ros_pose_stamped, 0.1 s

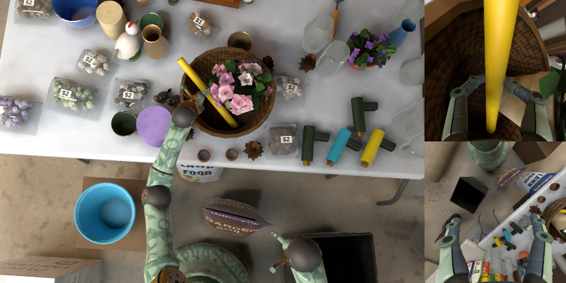R 353 57 384, 0 0 -100, 0 100 0, 83, tips 0 -50 96, 0 49 97. L 521 554 112, 71 29 -64, 70 -33 63, 15, tips 0 13 93, 0 -13 96. Camera 259 225 1389, 13 14 -98, 75 -66 0
right_pose: {position: {x: 0.3534, y: 0.0569, z: 0.3837}, orientation: {x: 0.001, y: -1.000, z: 0.001, w: 0.001}}
right_gripper: {position: 0.0832}
right_thumb: {thumb_x: 0.0000, thumb_y: -0.0495, thumb_z: 0.0964}
right_index: {index_x: 0.0000, index_y: 0.0490, index_z: 0.0969}
left_pose: {position: {x: 0.5208, y: 0.5545, z: 0.1124}, orientation: {x: 0.707, y: 0.565, z: 0.408, w: 0.118}}
left_gripper: {position: 0.0152}
left_thumb: {thumb_x: 0.0000, thumb_y: 0.0130, thumb_z: 0.0932}
left_index: {index_x: 0.0000, index_y: -0.0132, index_z: 0.0959}

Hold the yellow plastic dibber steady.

right_pose: {position: {x: 0.3533, y: 0.0566, z: 0.3838}, orientation: {x: 0.001, y: -1.000, z: 0.001, w: 0.000}}
left_pose: {position: {x: 0.5048, y: 0.5589, z: 0.1376}, orientation: {x: 0.695, y: 0.556, z: 0.445, w: 0.097}}
left_gripper: {position: 0.0005}
left_thumb: {thumb_x: 0.0000, thumb_y: -0.0187, thumb_z: 0.0694}
left_index: {index_x: 0.0000, index_y: 0.0269, index_z: 0.0413}
